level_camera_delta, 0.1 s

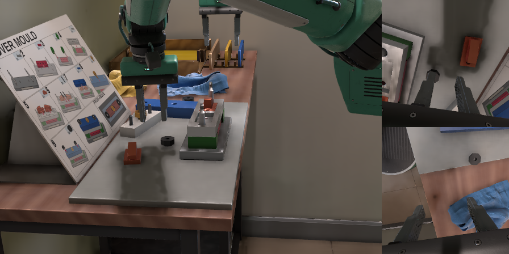R 73 276 1423, 0 100 0, -99 0 15, 69. L -89 353 1051, 1 100 6, -100 1 0, 33. Base. Camera 1298, -1 34 94, 100 3 0

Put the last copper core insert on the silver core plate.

R500500500500500500500 L468512475495496501500 B500500500
